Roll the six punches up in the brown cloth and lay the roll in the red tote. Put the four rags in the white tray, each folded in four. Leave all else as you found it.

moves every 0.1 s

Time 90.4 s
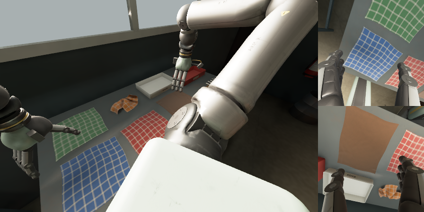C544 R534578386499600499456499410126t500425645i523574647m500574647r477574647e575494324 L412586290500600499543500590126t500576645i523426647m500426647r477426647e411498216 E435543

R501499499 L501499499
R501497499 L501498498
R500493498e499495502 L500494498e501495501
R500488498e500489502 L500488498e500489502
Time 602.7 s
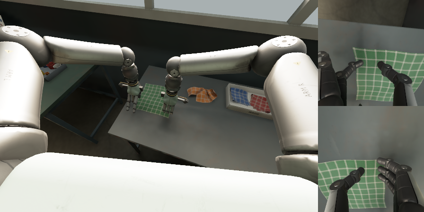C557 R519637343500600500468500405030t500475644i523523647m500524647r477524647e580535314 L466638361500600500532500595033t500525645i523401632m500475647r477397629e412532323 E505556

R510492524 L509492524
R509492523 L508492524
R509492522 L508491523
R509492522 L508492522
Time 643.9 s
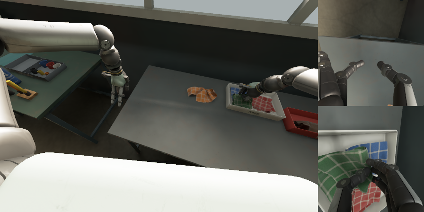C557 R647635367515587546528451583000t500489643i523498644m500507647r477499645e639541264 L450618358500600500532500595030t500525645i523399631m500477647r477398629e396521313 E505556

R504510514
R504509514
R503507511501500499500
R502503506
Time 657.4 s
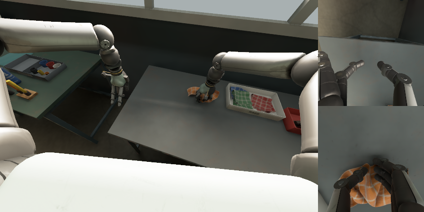C557 R578645364500600500405500532012t500484645i523512647m500514647r477514647e605537304 L450617358500600500532500595030t500525645i523399631m500477647r477398629e397521313 E505556

Rt500505500i500494500m500495500r500495500
Rt500505500i500494500m500495500r500495500
Rt500504500i500494500m500496500r500495500
Rt500504500i500494499m500496500r500495500
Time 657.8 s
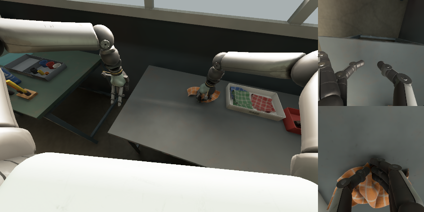C557 R578645364500600500405500532001t500489645i523506647m500508646r477508646e605537304 L450617358500600500532500595030t500525645i523399631m500477647r477398629e397521313 E505556

Rt500504500i500494499m500495500r500495500
R500503499t500504500i500496500r500495500
Rt500499500m500499500r500495500
R501503498t500504498i500499499m500497498r500499499
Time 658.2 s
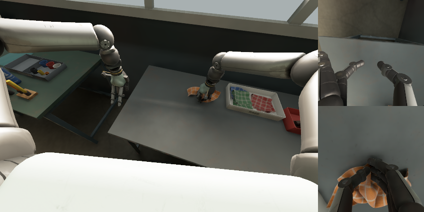C557 R578645364500600500405500532000t500490645i523501647m500507647r477503647e605537304 L450617358500600500532500595030t500525645i523399631m500477647r477398629e397521313 E505556

Rt500510496i500496498m500494498r500496498
R501502498t500515493i500494496m500491496r500494496
Rt500516493i500494497m500490496
Rt500512494
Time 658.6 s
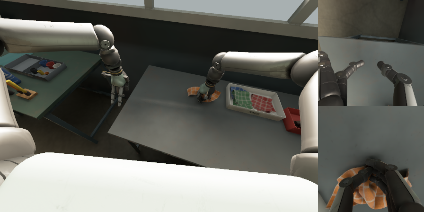C557 R578645364500600500405500532000t500495643i523495644m500506646r477499644e605537304 L450617358500600500532500595030t500525645i523399631m500477647r477398629e397521313 E505556

R501502498r500497499
hold
hold
R500503499
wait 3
R500502499
hold
hold
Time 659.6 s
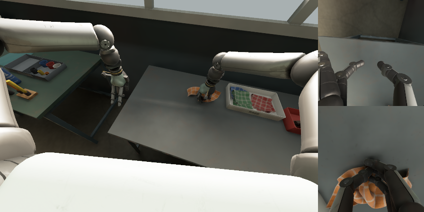C557 R578645364500600500405500532000t500496643i523494643m500507646r477497644e605537304 L450617358500600500532500595030t500525645i523399631m500477647r477398629e397521313 E505556

hold
hold
hold
R500503498
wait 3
R501494497500499500500
R502487494500498500500
R502486489500494500500
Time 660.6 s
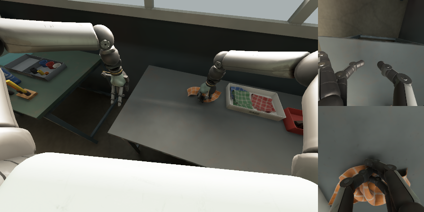C557 R578643363500600500405500531000t500497642i523494643m500509647r477496644e606536302 L450618358500600500532500595030t500525645i523399631m500477647r477398629e397521312 E505556

R501490482500489500500
R501493479500485500500
R501496477499484500500
R502498477499484500500
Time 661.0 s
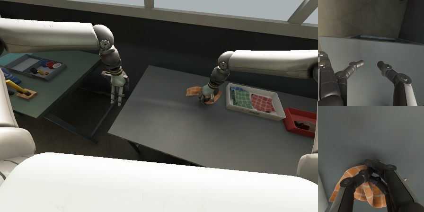C557 R579640355500600500401500511000t500497642i523494643m500509647r477496643e611532298 L450617358500600500532500595030t500525645i523399631m500477647r477398629e396521313 E505556

R501498477500484500500
R501498478500484500500e513502490
R501498477500484500500
R500499477500484500500
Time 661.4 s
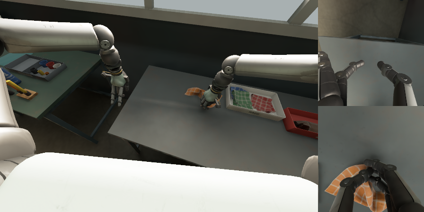C557 R579640347500600500400500491000t500497642i523494643m500509647r477496643e618532293 L450618358500600500532500595030t500525645i523399631m500477647r477398629e397521313 E505556

R498498477500484500500
R497499478499485500500
R496500478499486500500
R496500478500486500500
